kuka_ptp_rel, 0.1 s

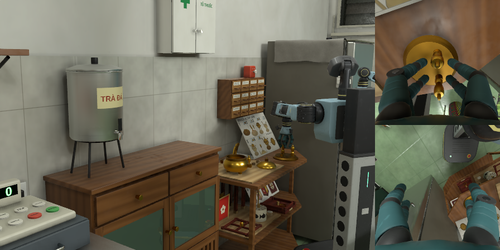R joints 46 103 6 137 139 -115 -36, 218 -301 371, 0 0 -100, 0 100 0, 112, tips 19 -66 131, 19 66 131, -19 66 131, -19 -66 131. L joints 89 3 -105 54 -82 77 -22, 559 9 82, 1 1 -100, 30 -96 -1, 36, tips 19 26 131, 19 -26 131, -19 -25 131, -19 25 130. Torso joints 609. Base. Camera -1698 1624 676, 92 -36 -17, -37 -93 0

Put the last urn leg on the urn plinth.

R: PTP_REL {A1 0.05, A2 -0.03, A3 -0.04, A4 0.01, A5 0.00, A6 -0.02, A7 0.02}
L: PTP_REL {A1 0.66, A2 0.29, A3 0.27, A4 0.64, A5 0.22, A6 0.54, A7 0.27}
L: GRIP(35.9)
